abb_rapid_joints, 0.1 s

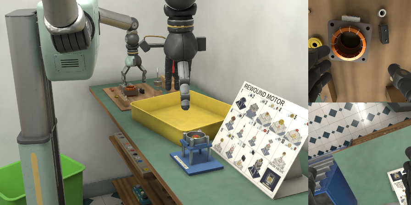R joints 7 133 -14 105 -74 40 12, 361 -558 1228, 0 0 -100, 0 100 0, 126, tips 0 -75 145, 23 74 147, 0 74 147, -23 74 147. L joints 103 100 -123 74 -70 4 -107, 266 730 900, 1 -1 -100, 99 13 1, 86, tips 0 53 145, 23 -51 147, 0 -51 147, -23 -51 147. Torso joints 814. Base. Camera 241 -1492 1528, 6 94 -32, 100 -7 -3
T_ROB_R: MoveAbsJ [7.4,132.9,-13.8,104.7,-73.5,40.0,12.4], vmax, fine, tool0;
T_ROB_R: g_MoveTo 126.1;
T_ROB_R: Set_thumb [0.0,-75.3,145.1];
T_ROB_R: Set_index [23.0,73.6,146.7];
T_ROB_R: Set_middle [0.0,73.6,146.7];
T_ROB_R: Set_ring [-23.0,73.6,146.7];
T_ROB_L: MoveAbsJ [103.5,100.1,-123.0,74.0,-70.0,3.5,-107.1], vmax, fine, tool0;
T_ROB_L: g_MoveTo 85.6;
T_ROB_L: Set_thumb [0.0,52.8,145.2];
T_ROB_L: Set_index [23.0,-51.0,146.8];
T_ROB_L: Set_middle [0.0,-50.5,146.7];
T_ROB_L: Set_ring [-23.0,-50.8,146.8];
Set_torso [813.6];
Set_base [0.0,0.0,0.0];

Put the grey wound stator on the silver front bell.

T_ROB_R: MoveAbsJ [7.2,132.9,-13.7,104.6,-73.5,40.0,12.5], vmax, fine, tool0;
T_ROB_L: MoveAbsJ [101.3,100.0,-125.3,70.1,-66.3,6.4,-111.2], vmax, fine, tool0;
T_ROB_L: g_MoveTo 86.0;
T_ROB_L: Set_index [23.0,-51.4,146.7];
T_ROB_L: Set_middle [0.0,-50.8,146.6];
T_ROB_L: Set_ring [-23.0,-51.1,146.8];
Set_base [0.1,0.3,0.0];
